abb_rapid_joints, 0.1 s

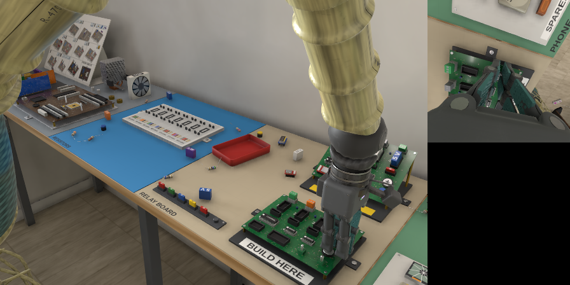R joints 152 44 -12 111 -54 -38 94, 593 -567 55, 1 -1 -100, -99 -11 0, 8. Torso joints 615. Base. Camera 55 -838 556, 58 67 -46, 76 -65 0
MoveAbsJ [151.7,44.3,-12.4,111.0,-54.0,-38.3,94.1], vmax, fine, tool0;
g_MoveTo 8.1;
Set_torso [615.1];
Set_base [0.0,0.0,0.0];

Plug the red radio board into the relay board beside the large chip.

MoveAbsJ [152.7,43.9,-10.7,110.9,-53.4,-40.6,93.3], vmax, fine, tool0;
g_MoveTo 31.6;
Set_torso [614.1];
